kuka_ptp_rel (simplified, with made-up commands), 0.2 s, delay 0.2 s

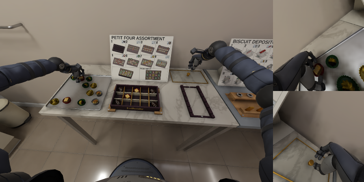R joints 84 42 -78 54 72 -57 16, 741 -377 77, 1 0 -100, 100 -3 1, 14, tips 15 32 124, 24 62 125, 7 61 125, -10 40 66, -21 39 59. L joints 99 55 -119 70 90 -35 21, 670 439 10, 0 0 -100, -100 -3 0, 29, tips 16 -16 107, 17 -77 108, 6 -44 74, -10 -41 66, -21 -39 60. Torso joints 630. Base. Head 2 48. Camera 129 3 490, 67 3 -74, 4 -100 0

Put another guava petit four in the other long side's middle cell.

R: GRIP(14.0)
L: PTP_REL {A1 -0.03, A2 0.01, A3 0.02, A4 -0.03, A5 0.04, A6 0.01, A7 -0.06}
L: GRIP(21.7)
L: SET_index({index_x 0.0, index_y 1.0, index_z 0.0})
